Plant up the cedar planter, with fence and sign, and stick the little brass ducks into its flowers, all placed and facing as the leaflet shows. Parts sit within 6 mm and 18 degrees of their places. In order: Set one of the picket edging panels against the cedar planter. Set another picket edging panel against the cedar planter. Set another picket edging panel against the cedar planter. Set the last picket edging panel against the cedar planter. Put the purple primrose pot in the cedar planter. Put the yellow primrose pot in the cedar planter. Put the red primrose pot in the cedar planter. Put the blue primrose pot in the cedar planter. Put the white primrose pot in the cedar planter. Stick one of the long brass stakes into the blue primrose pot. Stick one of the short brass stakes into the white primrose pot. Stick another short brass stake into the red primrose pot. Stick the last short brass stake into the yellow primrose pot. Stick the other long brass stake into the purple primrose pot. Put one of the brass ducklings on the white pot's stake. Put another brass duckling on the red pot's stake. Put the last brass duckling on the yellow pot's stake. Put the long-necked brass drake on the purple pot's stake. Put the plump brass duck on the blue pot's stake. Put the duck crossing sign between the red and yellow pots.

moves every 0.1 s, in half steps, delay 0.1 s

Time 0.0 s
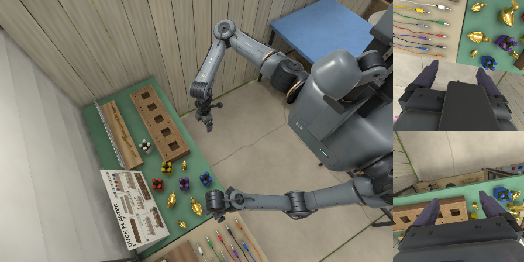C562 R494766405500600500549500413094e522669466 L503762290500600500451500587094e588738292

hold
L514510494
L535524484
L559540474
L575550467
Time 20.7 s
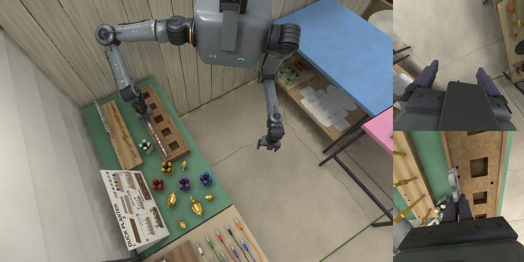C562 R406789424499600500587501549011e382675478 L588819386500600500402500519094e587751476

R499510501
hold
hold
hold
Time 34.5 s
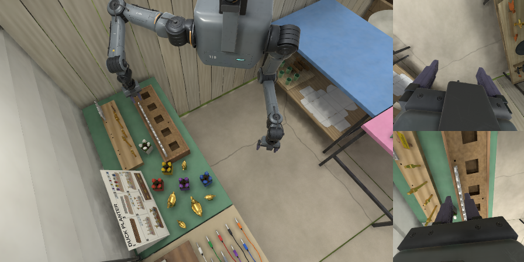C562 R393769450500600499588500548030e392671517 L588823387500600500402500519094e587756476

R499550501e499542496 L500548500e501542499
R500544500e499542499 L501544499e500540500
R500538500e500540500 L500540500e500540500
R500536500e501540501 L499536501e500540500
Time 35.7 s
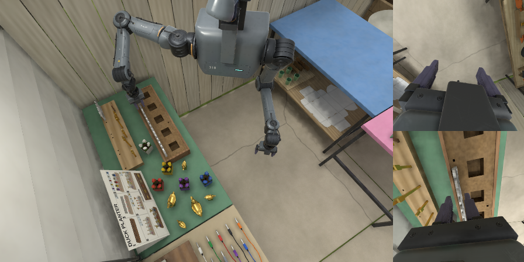C562 R392783450499600499588501548030e393685518 L588838386500600500402500519094e587770476

R438486512495500523500
R415504515493500530500
R401512518495500526500e513500521
R396512518496500518500e509504514
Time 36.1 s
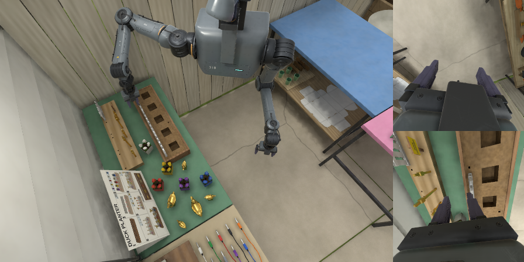C562 R377782453482598496586518548040e396683523 L588838387500600500402500519094e587770476

R394512517500500508500e500502500
R396512518503500500500e490504485
R397512517504500493500e483506472
R400512517504500487500e474510455
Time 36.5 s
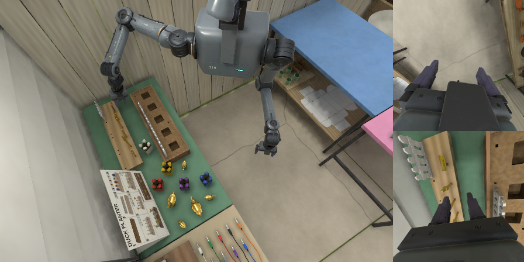C562 R354784458478597496585521548040e394684520 L588838386500600500402500519094e587770476

R401512515504500484500
R401512515503500483500
R405512517504500484500
R411510517504500487500
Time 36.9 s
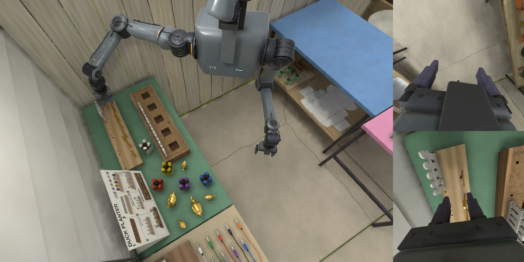C562 R332787462491600499587509549040e386687505 L588838386500600500402500519094e587770476

R424510512501500490500
R438510512501502493500
R445512513501502496500
R455514509501500499500
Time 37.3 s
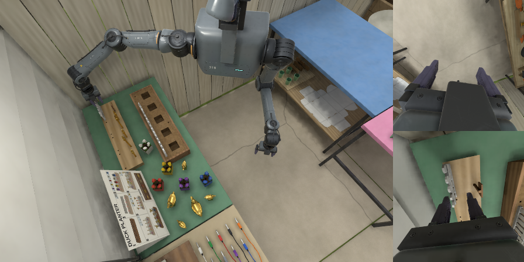C562 R316790464499600500587501549040e382693484 L588838387500600500402500519094e587770476

R472518503501500499500
R484520502
R494514503
R497508503
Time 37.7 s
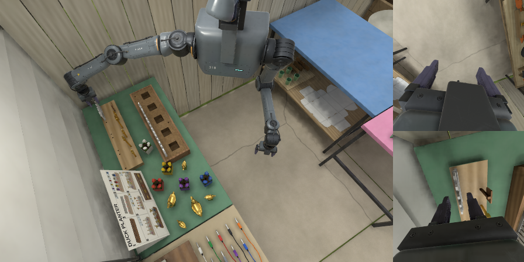C562 R311793465500600500587500549040e383700473 L588838386500600500402500519094e587770476

hold
hold
L500500500
hold
